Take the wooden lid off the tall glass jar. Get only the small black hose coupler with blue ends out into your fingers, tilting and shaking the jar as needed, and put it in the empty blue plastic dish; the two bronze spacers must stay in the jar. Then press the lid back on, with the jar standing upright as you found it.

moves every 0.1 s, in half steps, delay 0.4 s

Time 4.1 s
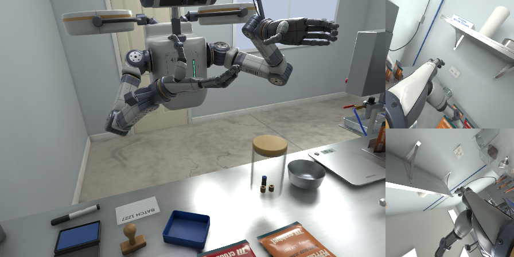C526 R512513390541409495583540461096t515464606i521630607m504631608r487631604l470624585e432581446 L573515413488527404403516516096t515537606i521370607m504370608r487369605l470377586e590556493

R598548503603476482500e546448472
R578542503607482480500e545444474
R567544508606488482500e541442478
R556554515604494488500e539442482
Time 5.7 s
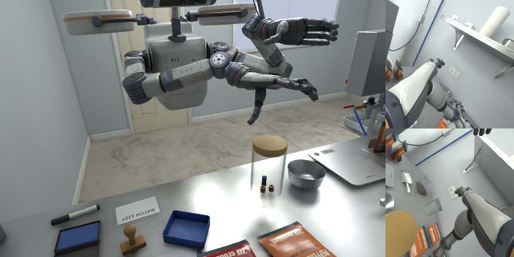C526 R557560392525583450583455468096t515464606i521630607m504631608r487631604l469624585e458545430 L573515413488527404403516516096t515537606i521370607m504370608r487369605l470377586e590556493

R488508513541528496500e501478498
R489506512534526495500e502478501
R492502511528522496500e497486500
R492500507523518500500e499490502
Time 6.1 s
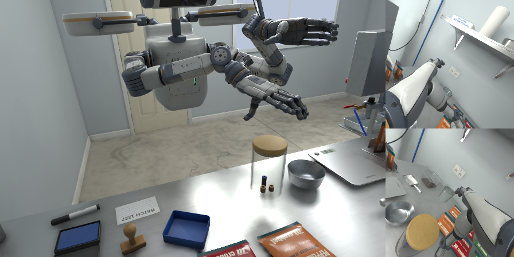C526 R554565397525596486567473431096t515464606i521630607m504631608r487631604l469624585e459539430 L573515413488527404403516516096t515537606i521370607m504370608r487369605l470377586e590556493

R494502505517514500500e499492502
R498502506511508498500e497494500
R498500503506504499500
hold
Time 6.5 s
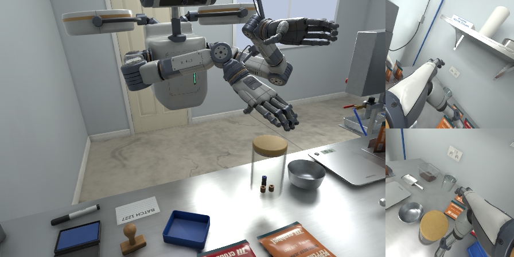C526 R552566401528596507551491415096t515464606i521630607m504631608r487631604l469624585e459535430 L573515413488527404403516516096t515537606i521370607m504370608r487369605l470377586e590556493

R500500500
hold
hold
Rt500504505i500495504m500494504r500495504l502495505 L499514502499504502500t500495505i500506505m500505504r500506505l502505505
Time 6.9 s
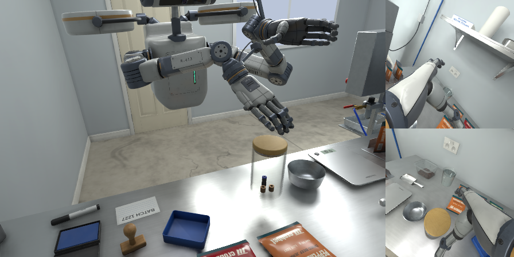C526 R551566402529595514545500411096t515464606i521630607m504631608r487631604l469624585e459534430 L573515413488527404403516516096t515537606i521370607m504370608r487369605l470377586e590555493

R502502501 L496530505499510502500
R502504501502500501500i500495504m500495504r500495504 L497554508498516503500m500505504r500506505
R502506501t500503503i500496504m500496504r500496504 L497576510495520506500t500497503i500504503m500504504r500504503
R503508502t500503502 L493590512494522508500t500497502m500503503
R503510502t500502501i500499501m500499501 L490596513494520508500t500497502e503534602
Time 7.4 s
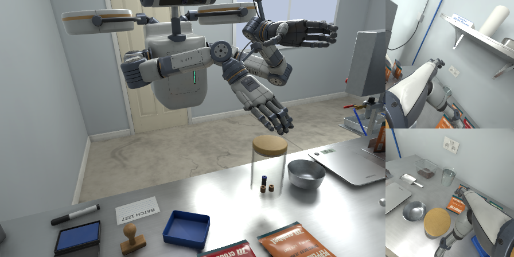C526 R551566402529595514545500411096t515465608i521627609m504628610r487628606l471621588e459534430 L572517413486526405403515519096t515535608i521373610m504372610r487372607l471380589e590556494

R503512502t500512506i500493503m500496501 L490598513494518508500i500502501m500501500
R504514501t500501501i500498501m500499500 L490600513494518508500t500490505i500507503m500504501
R504514501t500507504i500495503m500497501 L490600513494516508500t500499501i500501501m500501501
R503516502t500495498i500503499m500502500 L490600513494512508500t500493504i500504502m500503501
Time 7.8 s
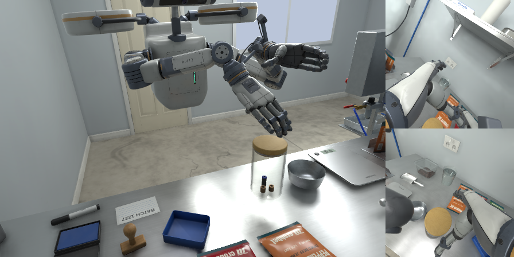C526 R551568403529595515545500411096t515470612i521623613m504623615r487624611l472617593e460534430 L571534416470522407406512533096t515530612i521378613m504377615r487377611l472384593e592565512

R505516504 L490600513494510505500t500486506i500507503m500505502e449552552
R506516502t500495497i500504498 L490600513494508505500t500503498i500497499m500499500e444550545
R504514501 L490598510495508504500m500497499
R503514502 L488594503496506502500
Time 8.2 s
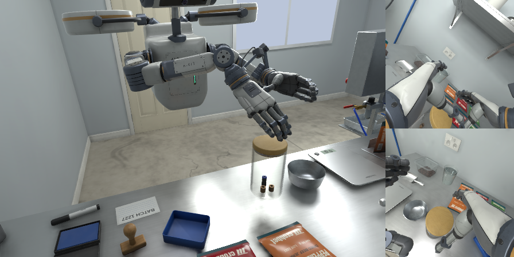C526 R552571403529595515545501411096t515475616i521619616m504621615r487623611l472617593e460536430 L568555419458516411410508544096t515525615i521382615m504379616r487377611l472384593e588573530

R503512502 L484586491
R503510502 L481578478500502500500
R503508500 L481566468
R502508501 L482558467
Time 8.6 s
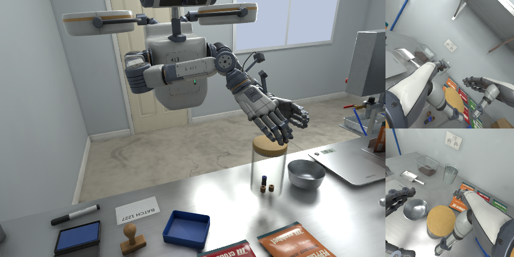C526 R553574403529595515545500411096t515471613i521622614m504623615r487623611l472617593e461538430 L565577422452510413413508549096t515525615i521379615m504379616r487377611l472384593e576585540

R502506501 L486542472
L490526483
L496512492
hold
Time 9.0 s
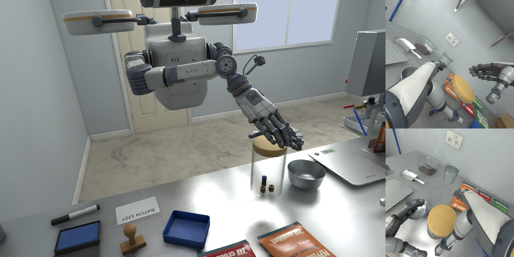C526 R554576404529595515545500411096t515471613i521622614m504623615r487623611l472617593e461539430 L561594417450510414414508550096t515527614i521378614m504378615r487377611l472384593e563595538

hold
hold
Rt500505503i500494504m500494504r500494504l500497502 L493500500
R498500499 L485502496
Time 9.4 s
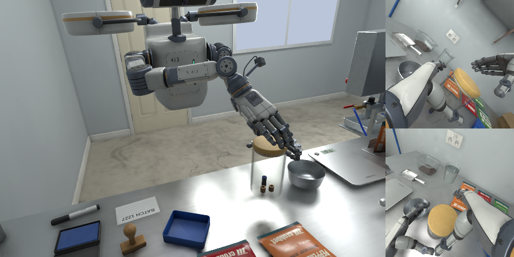C526 R554577404529595515545500411096t515471613i521622614m504623615r487623611l472617592e462540431 L559599413450510414414508551096t515527614i521378614m504378615r487377611l472384593e557598533

R497498498500502500500 L480508490
R495496496t500503502 L479512482
R496496495t500501500i500498501m500499500 L481514478
R496498495t500509504i500493503m500496501 L485516476
R495498496500502500500t500501500i500499500m501500500 L486516475
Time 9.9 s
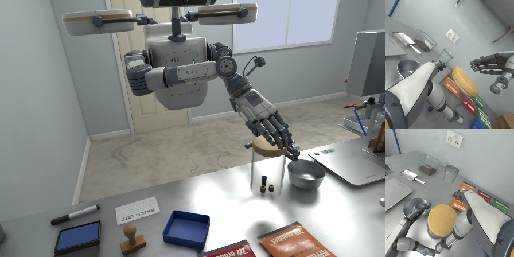C526 R554577404529595515545500410096t515475615i521617617m504618618r487618615l473612597e462540430 L557599413450510414414508550096t515527614i521378614m504378615r487377611l472384593e556599533

R495498496t500499500i500502499m500501500l499503497 L486516475
R495496494 L486516475
R495496494500502500500 L485516476
L489512482
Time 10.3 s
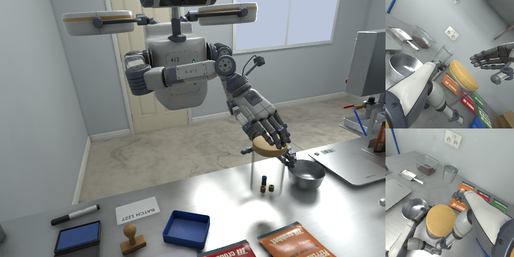C526 R553576403529595514544500410096t515481618i521612620m504615619r487617615l473611597e461539430 L552603407450510414414508551096t515527614i521378614m504378615r487377611l472384593e550601527

R498500499 L492508487
R498500499 L496504492i500501500
hold
hold
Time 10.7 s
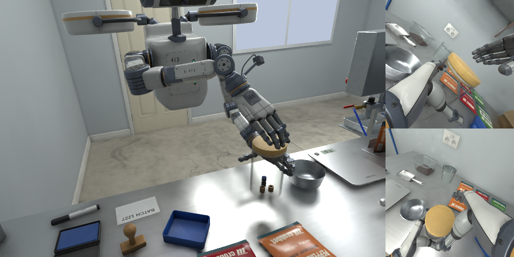C526 R552576402529595514543500410096t515477617i521616618m504617619r487617615l473611597e460539430 L550605403450510414414508551096t515527614i521378614m504378615r487377611l472384593e547603523

hold
Lt501497503m500504504r500505504l500505504
Lt501495504
Lt500495503m500505504r500505504l500505504
Lm500506504r500506504l499497497
Lt500498501m500506504r500506503
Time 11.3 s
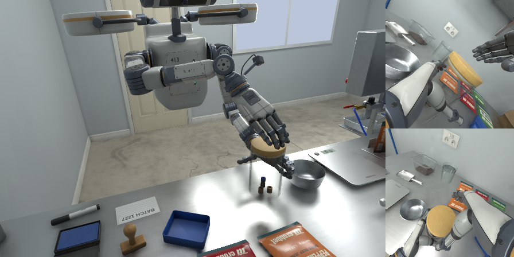C526 R552576402529595514543500409096t515477617i521616618m504617619r487617615l473612597e460539430 L549606401450510414414508551096t514528614i521379614m504378615r487377611l472384593e545603521

Lt500498501m500506503r500506503
Lt500498501m500506503r500505503
Lt500497502m500506503r500504503
Lt500497502m500505502r500504502
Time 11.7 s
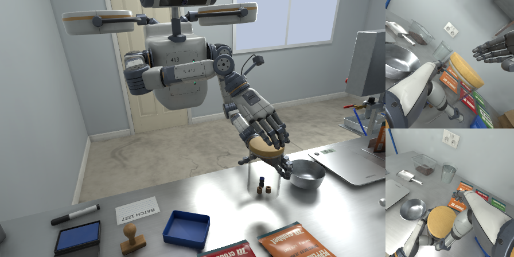C526 R552576402529595514543500409096t515477617i521616618m504617619r487617615l473612597e460539430 L549606401450510414414508551096t515523617i521379614m504383620r487383616l473391599e545603521

Lt500497502m500505501r500505502
Lt500494503m500505500r500506501
Lm500506500
Lt500495502m500506500r500505500
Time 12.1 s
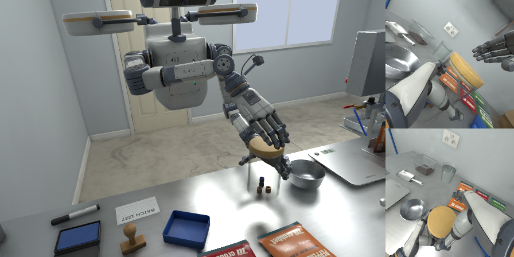C526 R552576402529595514543500409096t515477617i521616618m504617619r487617615l473612597e460539430 L549606401450510414414508551096t515520619i521379614m504392625r488390620l473389598e545603521

Lt500498500m500501500r500499500l499501501
Lt501484504i500506503m500505501r500496500l499507505
Lt501468504i500513505m500510501
Lt501457503i499519507m500514501l500506504
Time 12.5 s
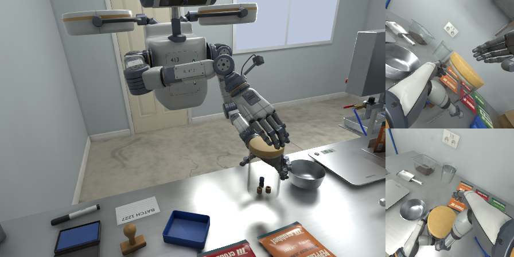C526 R552576402529595514543500409096t515477617i521616618m504617619r487617615l473612597e460539430 L549606401450510414414508551096t515516621i521379614m504397625r488396622l473389597e545603521

Lt500464501m500517500r500504501
Lt498469500m501520500r500506501l501506503
Li500508503m501521500r500505501
Lt497470500r500499500l502505503
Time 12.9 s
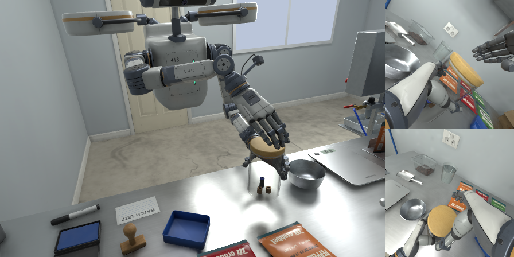C526 R552576402529595514543500409096t515477617i521616618m504617619r487617615l472612597e460539430 L549606401450510414414508551096t516503625i521387618m504397625r488393622l471393600e545603521

Lt496469500r500498500l501501501
R500508500
R503518500 Lr500504501l501505503
R504528501
R507534500500502500500 Lt495468500m502521500r500505501l502506504
R508534503 Lr500502501
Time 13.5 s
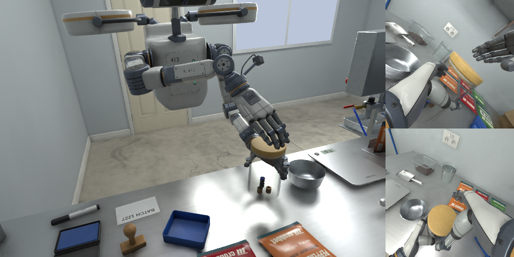C526 R552576402529595514543500409096t515477617i521616618m504617619r487617615l472612597e460539430 L549606401450510414414509551093t517501625i520390619m503396625r487394622l471393600e545603521

R508528503e506506502
R506520502 Lr501500500l502506504
R504512501 Lt494467500i500507502r500503501
hold
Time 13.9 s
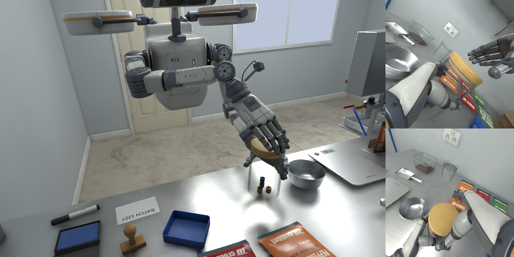C526 R553582402529595514542500409096t515477617i521616618m504617619r487617615l472612596e461543431 L549606401450510414414509550094t516503625i521390619m504397625r487395622l471393600e545603521

hold
R500500500
hold
Rt500504502i500496503m500495503r500496503l500491506
